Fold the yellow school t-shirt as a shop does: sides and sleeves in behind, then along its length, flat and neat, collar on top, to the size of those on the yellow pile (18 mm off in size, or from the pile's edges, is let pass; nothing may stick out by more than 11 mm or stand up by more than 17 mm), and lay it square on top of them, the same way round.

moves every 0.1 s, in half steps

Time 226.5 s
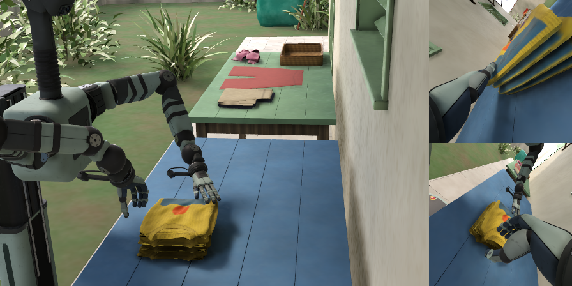C520 R443668583500600500532500595044t512511604i517568605m503568605r490568602e382594525 L488705657513591462470541586022t545412562i523382585m504372586r485378581e453623742

L498476499i500497496m500499500
L497478497i500497497
L495482496i500497497
L495484490500504500500
L493484483500508500500
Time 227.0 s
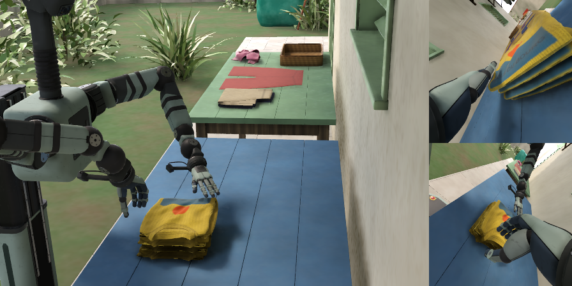C520 R443668583500600500532500595044t512511604i517568605m503568605r490568602e382594525 L487700656513591462471541587025t547413563i523380582m504371586r485378581e452620743

L489486474500510500500i500499498
L487488467500512500500
L486490464500514500500
L488492465500514500500i500499499
L488496465500514500500i500498498
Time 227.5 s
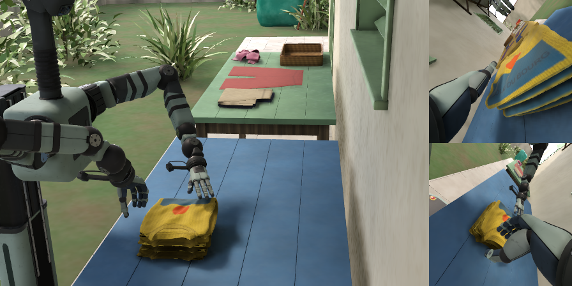C520 R443668583500600500532500595044t512511604i517568605m503568605r490568602e382594525 L485697648508591460481540589024t547413563i522381583m504371586r485378581e456617738

L488502465500514500500
L489506463500514500500i500498498
L489506463500514500500
L489508467500512500500
L490510472498510499500
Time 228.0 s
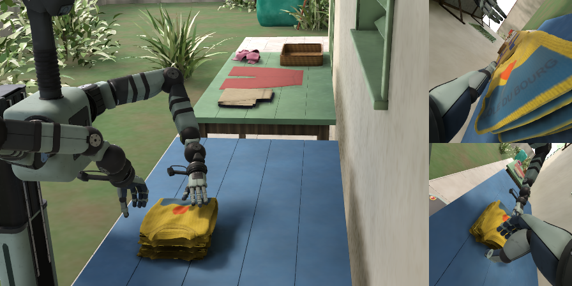C520 R443668583500600500532500595044t512511604i517568605m503568605r490568602e382594525 L482699638503592460492540591025t547413563i522379581m504371586r485378581e461618729

L491512481498506499500
L493512487
L494514492500502500500
L495516494
L495520496
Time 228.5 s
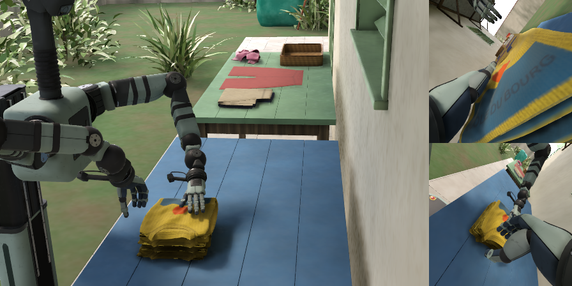C520 R443668583500600500532500595044t512511604i517568605m503568605r490568602e382594525 L480703634502591459495541591025t547413563i522379581m504371586r485378581e463622725

L496520499
L496520501
L496520501
L498518499
L497514501i500499499
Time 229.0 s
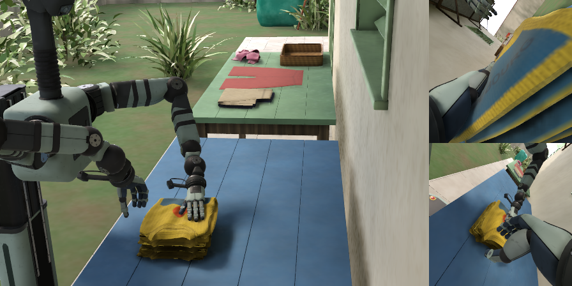C520 R443668583500600500532500595044t512511604i517568605m503568605r490568602e382594525 L480708633502591459495541591025t547413563i522379581m504371586r485378581e464626723

L497510501e501510503
Le500508500
hold
Lr499499499
Li500501500m500502502
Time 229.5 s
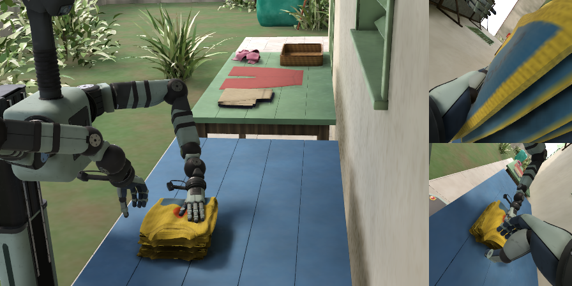C520 R443668583500600500532500595044t512511604i517568605m503568605r490568602e382594525 L480709633502591459495541591026t547413563i522378579m504370585r485377581e464627723

Li500501500
Li500501500r500500499
Li501501499r500501499
Li501500498m500502502r500501499
Lt499499500i501500497r500500498
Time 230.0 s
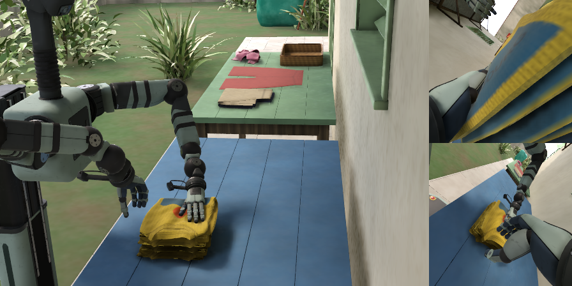C520 R443668583500600500532500595044t512511604i517568605m503568605r490568602e382594525 L480709633502591458495542591025t547413563i523379581m504371585r485378582e464627723

Li501499496
Li501498495r500499496
Lt501500500i500500498r500501498
Lt500500499i500499498r500501501
L499494502t501500500i500499500m499502502r500499500
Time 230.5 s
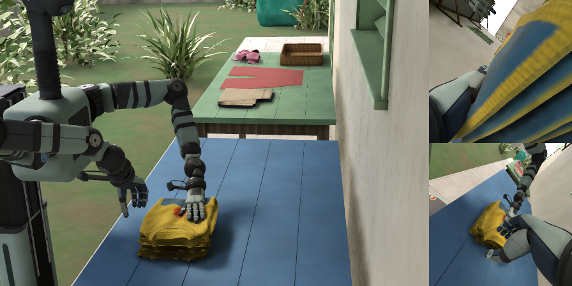C520 R443668583500600500532500595044t512511604i517568605m503568605r490568602e382594525 L480709633502591459495541591026t548413562i523378576m504371585r485378579e464627723

L499486502t498499500i499501504r500500503
L497478501t494498501r500499501
L497474501t496499501i499502504m500501502r500501503
L497470501i500502502m501499500
L499468502m501499499r500501501
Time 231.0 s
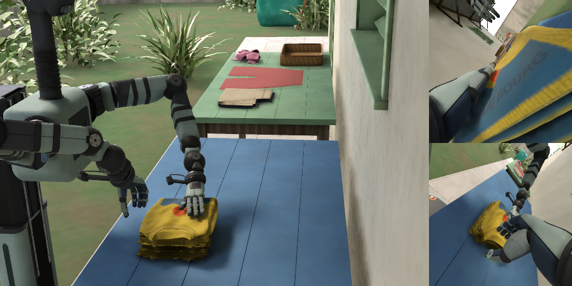C520 R443668583500600500532500595044t512511604i517568605m503568605r490568602e382594525 L480703634502591459495541591024t544412563i522379581m503372587r485378581e464623724

L499470502t501500500r500501501
L501472504
L504474514500504500500r500501500
L508476521501506498500t499500500
L512478529501506498500t501500500r500501500
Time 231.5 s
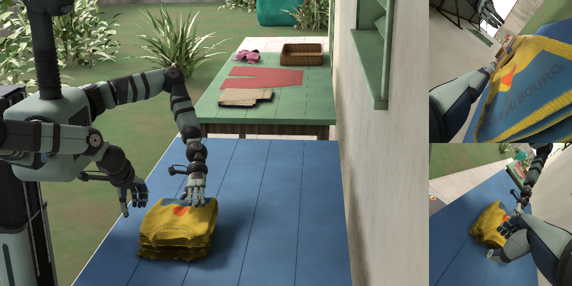C520 R443668583500600500532500595044t512511604i517568605m503568605r490568602e382594525 L481697636502591459498541591024t544412563i523380581m504372586r485382586e462617727

L513482531500508500500t502501500r500497496
L517486533500508500500
L516488530500508500500e493502515
L512490527500506500500
L509494524500506500500
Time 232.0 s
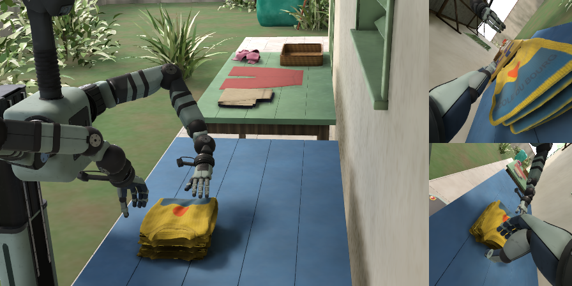C520 R443668583500600500532500595044t512511604i517568605m503568605r490568602e382594525 L485694644499591459504541591025t546413563i523380581m504372586r486381586e460615732

hold
L500498506
hold
hold
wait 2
L499494497504500501500
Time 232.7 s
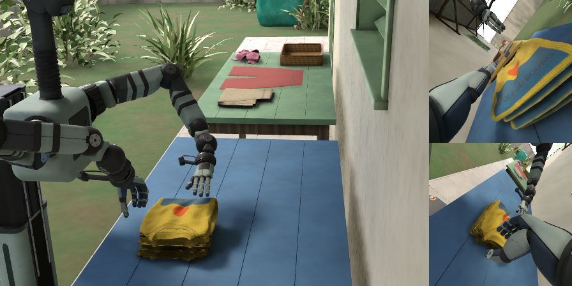C520 R443668583500600500532500595044t512511604i517568605m503568605r490568602e382594525 L486693645498591459505541591025t547413563i523380581m504372586r486381586e459615732

L498488493506498500500
L499482489509498499500
L498478487513498500500
L498474485515498500500
L498472485515498498500
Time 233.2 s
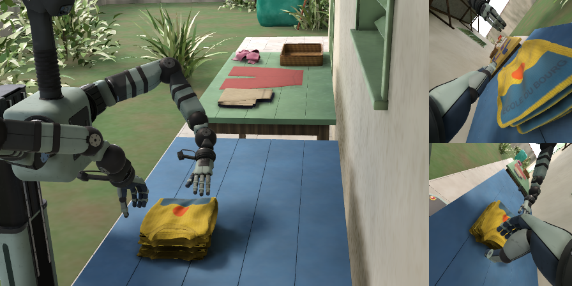C520 R443668583500600500532500595044t512511604i517568605m503568605r490568602e382594525 L486689643498595468503532595025t547413563i523380581m504372586r486381586e459608729

L499470483517498499500
L497468482519498500500
L498466480521496500500
L498466480521496500500
L498466479519498500500
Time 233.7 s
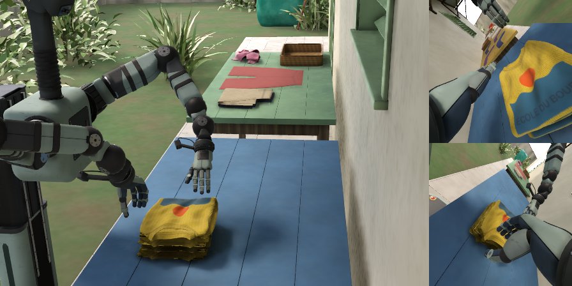C520 R443668583500600500532500595044t512511604i517568605m503568605r490568602e382594525 L486681638499599485501515599025t547413563i523380581m504372586r486381586e459597720

L500466481519498500500
L499468483519498500500
L498470485517498499500
L498474487515498498500
L500478487513498498500
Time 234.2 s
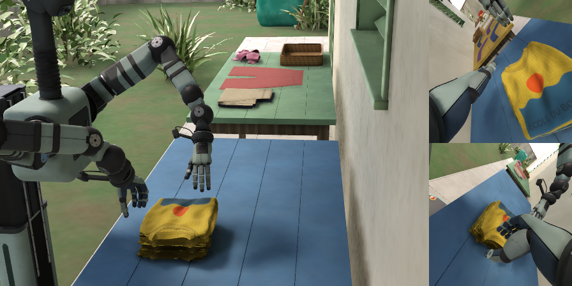C520 R443668583500600500532500595044t512511604i517568605m503568605r490568602e382594525 L486673634500600501499499600025t547413563i523380581m504372586r486381586e457587710

L499482491511498499500
L498486493508498500500
L499490497
hold
hold
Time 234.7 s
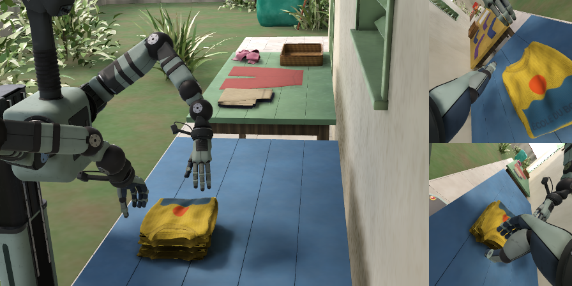C520 R443668583500600500532500595044t512511604i517568605m503568605r490568602e382594525 L487670632500600507498493600025t547413563i523380581m504372586r486381586e455584706

hold
L491494503
L482488505503500499500
L472482508504498499500
L468480509
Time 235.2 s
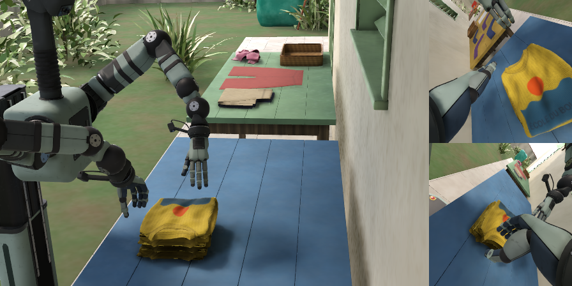C520 R443668583500600500532500595044t512511604i517568605m503568605r490568602e382594525 L484668633500600509497491600025t547413563i523380581m504372586r486381586e454582706

L463476509504498501500
L463474511504498499500
L463476511504498499500
L465478510504498501500e484484510
L472482508504498501500e489488509
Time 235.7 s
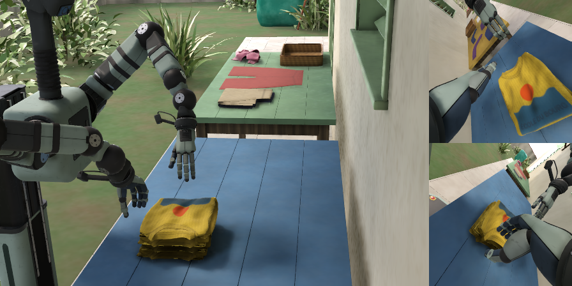C520 R443668583500600500532500595044t512511604i517568605m503568605r490568602e382594525 L475662635500599512496488599025t547413563i523380581m504372586r486381586e448576709

L479486506504498501500e490490505
L486492504
hold
hold
hold
R498498499500502500500t500496500i500503500m500504500r500504500 L499498510498498499500
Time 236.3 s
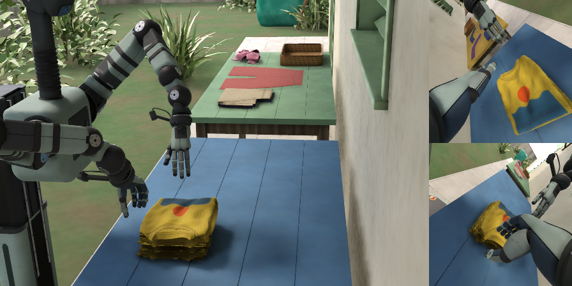C520 R443668583500600500532500595044t512511604i517568605m503568605r490568602e382594525 L472661635499599514495486599025t547413563i523380581m504372586r486381586e447574710

R499498497500504500500t500493500i500507500m500507500r500507500e496514492 L499498516498496499500
R497496495498506499500t500490500i500510500m500510500r500510500e493522489 L497496522498494499500
R497496491498508499500t500489500i500511500m500511500r500511500e492524491 L497496524498494499500
R497496489500508500500t500488500i500511500m500511500r500512500e489528488 L497496529498492499500
R495496488500510500500t500488499i500510499m500512500r500511500e488538486 L500496534496492499500
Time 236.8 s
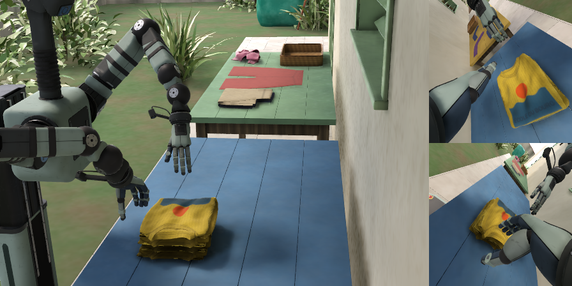C520 R443668581500600500537500593067t512500604i517579606m503579605r490579603e379599523 L472660640499599513490487599025t547413563i523380581m504372586r486381586e445574715

R496496486500510500500i500508499e488546486 L501496536496490499500
R498494487500510500500r500505499e490548486 L498496539496490499500
R497494484500512500500e488546490 L498496541496490499500
R495494484498514499500e488544490 L499496544496488499500
R497494484498512499500e494538494 L498496546496488499500
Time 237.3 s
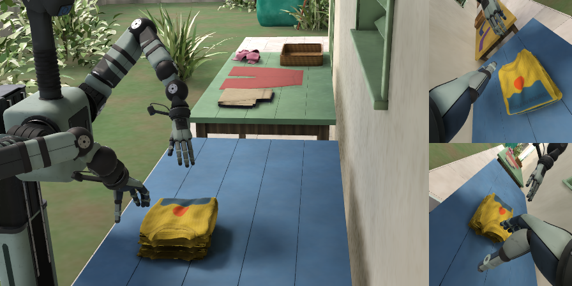C520 R443666576500600500547500588081t512490603i517587605m503589605r490590602e376613519 L472659650499600509480491598025t547413563i523380581m504372586r486381586e440575726

R497496482500512500500e493538496 L498494546496488499500
R498494480500514500500 L498494546496488499500
R495494482500514500500 L498496546496488499500
R495496484499512502500 L497496543496488499500
R495496484499512502500 L499494544496488499500
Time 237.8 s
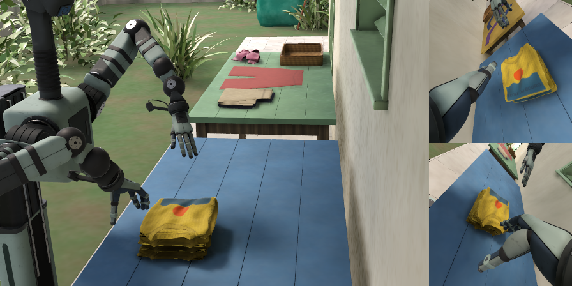C520 R442666571500600501556499583081t512490603i517587605m503589605r490590602e374623518 L472658660499600505470495595025t547413563i523380581m504372586r486381586e434578738

R497494482498512499500 L499496542496488499500
R497494484498512499500 L498496539496490499500
R496496486500512500500 L497496537498490499500
R496496486500510500500 L497496535498492499500
R497496489500508500500 L499496529498492499500e484524531
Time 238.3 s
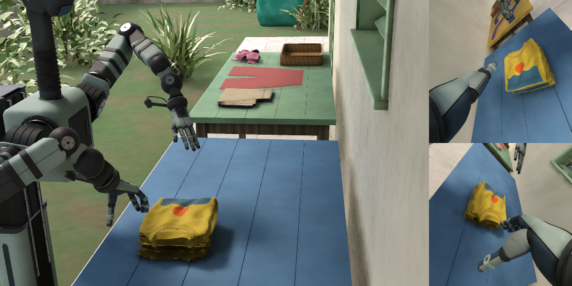C520 R442665566500600500566500575081t512490603i517587605m503589605r490590602e372629518 L472657671500600502460498592025t547413563i523380581m504372586r486381586e427582748

R497496491500506500500e494500500 L499496525498494499500e489528530
R498496493498506499500 L499498523498494499500e493526523
R497498495498506499500 L498498518498496499500e492520518
R497498497 Le497512510
L497498503500498500500
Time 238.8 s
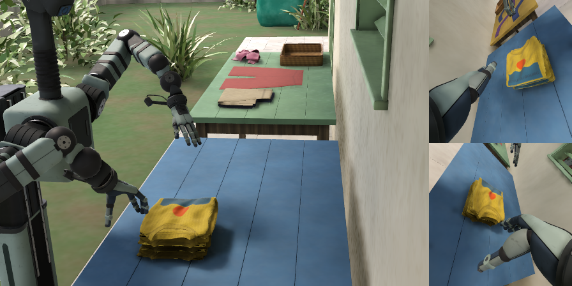C520 R442664564500600500570500572081t512490603i517587605m503589605r490590602e371630518 L472657676500600500456500590025t547413563i523380581m504372586r486381586e424588754

hold
hold
Li500500501r499496495
Lt509506504i499504505m500502502r499496496
Lt519527517i498510510m500510509r500501501
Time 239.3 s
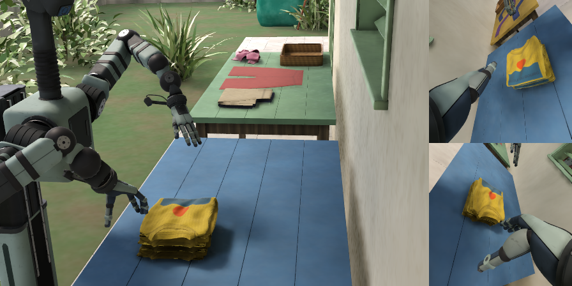C520 R442664564500600500569500572081t512490603i517587605m503589605r490590602e371630518 L472657676500600500456500590025t548414563i522380582m504372586r485379584e424588754

Lt512553532i496523518m499520514r502513511
Lt484573539i496523517m499531516r503519515
Lt452575527m500528511r504526515
Lt457551513i499512507m500520506r503518508
Lt469529500r502513505
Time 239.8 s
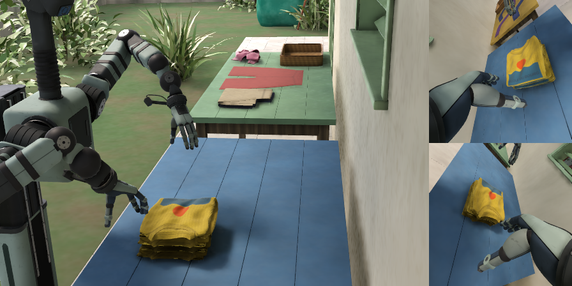C520 R442664564500600500569500572081t512490603i517587605m503589605r490590602e371630518 L472657676500600500456500590080t526499606i518406602m503407605r489405600e424588754

Lt488512497i500505502
Lt493505498m500501500
hold
hold
Lt499501500
hold
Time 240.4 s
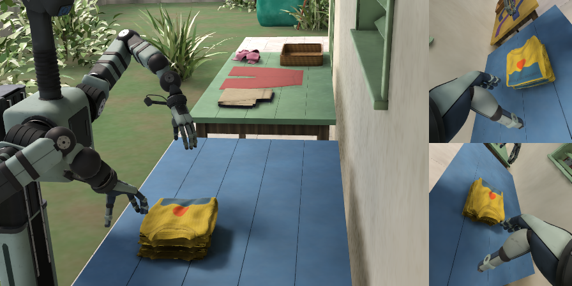C520 R442664564500600500569500572081t512490603i517587605m503589605r490590602e371630518 L472657676500600500456500590080t513510603i518411604m503410605r490410602e424588754

hold
hold
hold
hold
hold
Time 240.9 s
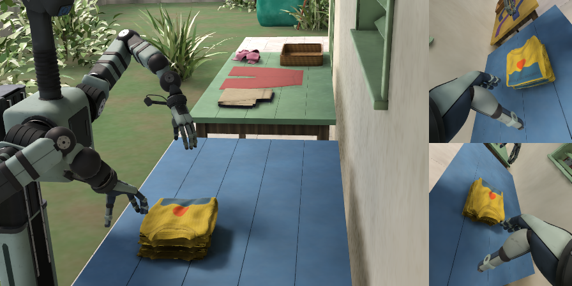C520 R442664564500600500569500572081t512490603i517587605m503589605r490590602e371630518 L472657676500600500456500590080t512511603i518411604m503410605r490410602e424588754

hold
hold
hold
hold
hold
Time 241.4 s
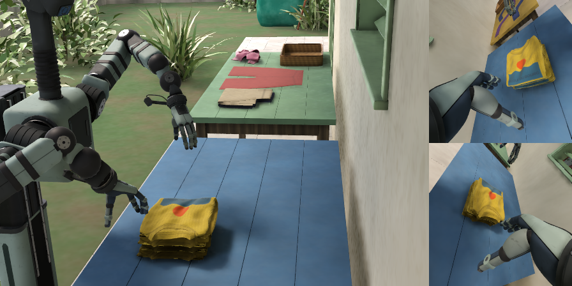C520 R442664564500600500569500572081t512490603i517587605m503589605r490590602e371630518 L472657676500600500456500590080t512511603i518411604m503410605r490410602e424588754

done
